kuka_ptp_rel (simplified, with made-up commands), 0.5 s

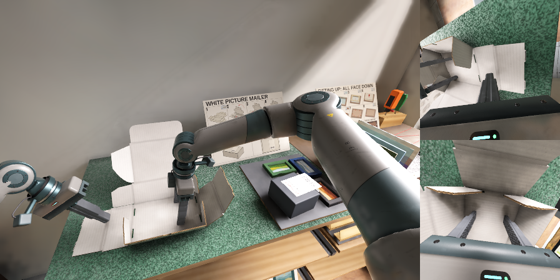R joints 97 25 -110 102 95 -63 -14, 582 -48 16, 0 16 -99, -100 2 0, 81. L joints 66 50 -68 104 95 -71 46, 600 182 44, 4 -52 -85, 4 85 -52, 0. Torso joints 645. Base. Camera 138 -25 573, 81 -25 -53, -29 -96 0

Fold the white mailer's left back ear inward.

R: PTP_REL {A1 0.03, A2 0.02, A3 0.00, A4 0.09, A5 -0.04, A6 0.01, A7 0.07}
L: PTP_REL {A1 3.79, A2 -13.20, A3 0.85, A4 -37.00, A5 13.75, A6 -18.70, A7 -20.09}
L: GRIP(0.3)
